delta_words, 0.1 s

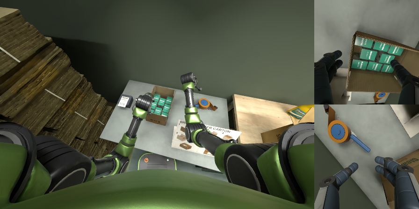R 284 728 526, 15 99 -6, -70 7 -71, 37, tips 0 -28 146, 12 27 147, -12 27 147. L -54 708 395, 4 99 14, 14 -14 98, 109, tips 0 63 145, 12 -62 147, -12 -62 147. Base. Head 0 60. Camera 963, 0 87 50, 100 0 0

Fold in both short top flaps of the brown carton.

R left 32 up 21 away 7 tipnear 4 close 10t500502499i500498499m500498499 L right 0 tipaway 0 open 1t500500500i500500500m500500500 B500500500
